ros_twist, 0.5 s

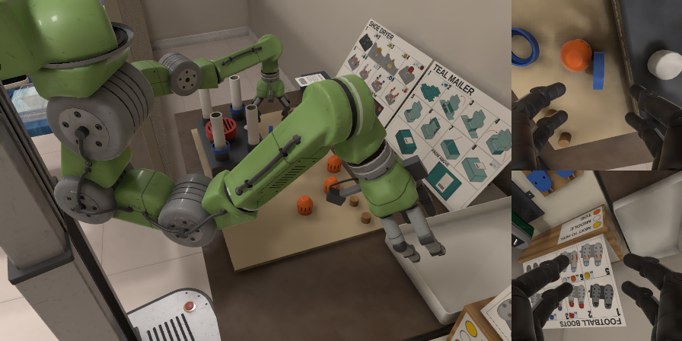R 448 -491 370, 44 -36 -82, 62 78 -1, 60, tips 18 -38 147, 18 38 147, -18 38 147, -18 -38 147. L 622 291 103, 2 7 -100, -87 50 1, 71, tips 19 44 147, 18 -43 147, -18 -43 147, -18 43 147. Base. Camera 64 -731 839, 33 69 -65, 88 -47 -6

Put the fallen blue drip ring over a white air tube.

right_twist: {linear: {x: 0.000, y: 0.000, z: 0.000}, angular: {x: 0.00, y: 0.00, z: 0.00}}
right_gripper: {position: 0.060}
right_thumb: {thumb_x: 0.000, thumb_y: 0.000, thumb_z: 0.000}
right_index: {index_x: 0.000, index_y: 0.000, index_z: 0.000}
right_middle: {middle_x: 0.000, middle_y: 0.000, middle_z: 0.000}
right_ring: {ring_x: 0.000, ring_y: 0.000, ring_z: 0.000}
left_twist: {linear: {x: -0.002, y: 0.000, z: -0.005}, angular: {x: -0.01, y: -0.01, z: 0.00}}
left_gripper: {position: 0.058}
left_thumb: {thumb_x: 0.000, thumb_y: -0.016, thumb_z: 0.000}
left_index: {index_x: 0.000, index_y: 0.017, index_z: 0.000}
left_middle: {middle_x: 0.000, middle_y: 0.015, middle_z: 0.000}
left_ring: {ring_x: 0.000, ring_y: -0.015, ring_z: 0.000}
cmd_vel: {linear: {x: 0.000, y: 0.000}, angular: {z: 0.000}}
